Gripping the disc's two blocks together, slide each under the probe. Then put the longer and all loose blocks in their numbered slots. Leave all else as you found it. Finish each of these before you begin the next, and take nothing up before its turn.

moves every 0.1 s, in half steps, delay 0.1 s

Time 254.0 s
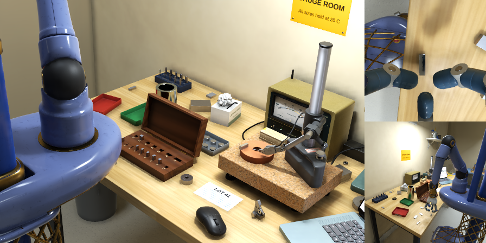C529 R413723632500600500591500541019t500483633i515509633m485509633e412580616

R520546480500504500500
R515538483
R509528489501502502500
R504522495
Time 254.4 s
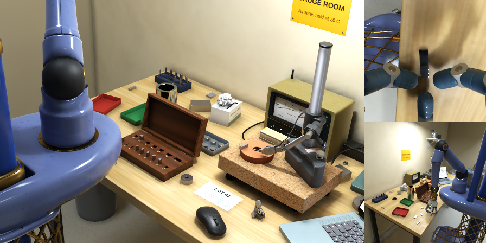C529 R416732629500600500592500539019t500483633i515509633m485509633e419588624

R502520499
R500512500
hold
Rt500499501
hold
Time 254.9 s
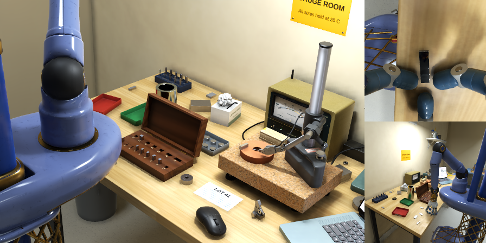C529 R417735628500600501592500539019t500483632i515509632m485509632e422591627

Rt500502501i499499501m501499501
R500504500t500504501i497498501m503498501
R503504501497502499500
Rt500504501i496498501m503498501
R500504500t500503501i496498501m504498501
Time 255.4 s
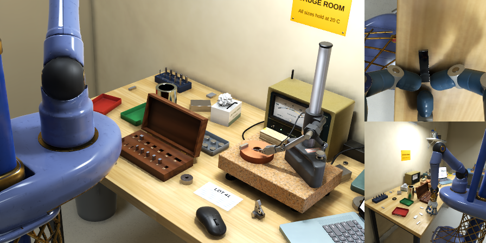C529 R417735628500600500592500538012t500487632i513507632m488507632e421591627

Rt500499501i500500501m501499501
Rt500500499i499499499m500500499
hold
Rm499501500
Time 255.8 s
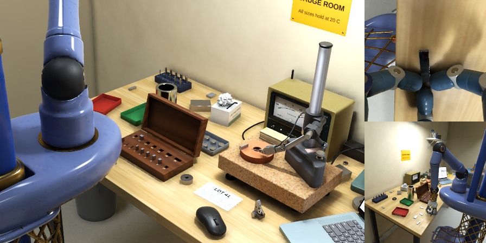C529 R417735629500600500592500538010t500487632i512507632m490506632e421591627

hold
hold
R500498500
R497494499500498500500t500499500
R496490501
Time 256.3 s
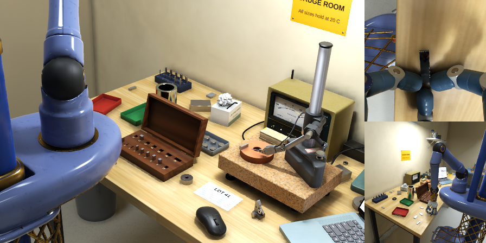C529 R417735629500600500592500538010t500487632i512507632m489506632e421591627

R497486502
R496486505t500501500
R495490503
R495494503
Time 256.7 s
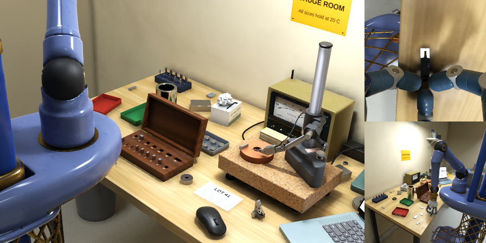C529 R416732629500600500592500539010t500486632i511507632m489506632e419589625

hold
hold
hold
hold
hold
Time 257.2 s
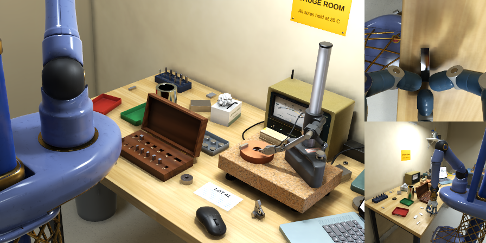C529 R415731629500600500592500539010t500487632i512507632m489506632e418588624

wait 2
R514484496496502501500i499499500m501500500
R533468492491502501500t500501499i498499499m501499499
R562462485485502503500t500502499m502499499
R588464480477502501500
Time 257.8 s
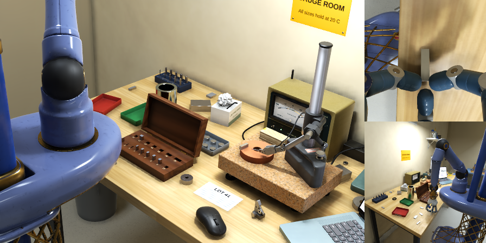C529 R419728629500600497592502538010t500487632i511507632m489506632e420585622

R604464476472504497500
R608462474471506488500i498498499
R609462473470506472500
R603466475471504459500i498497499
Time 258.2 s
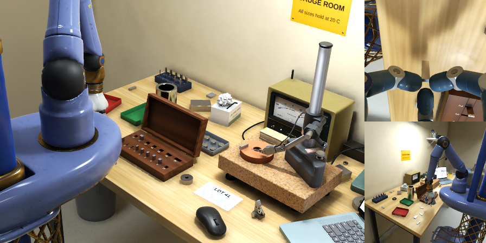C529 R439720623501598479594507534008t500487632i511507632m491506631e424581618

R595468477472502451500
R585472480477502448500
R567478485482502454500
R550488488486500464500
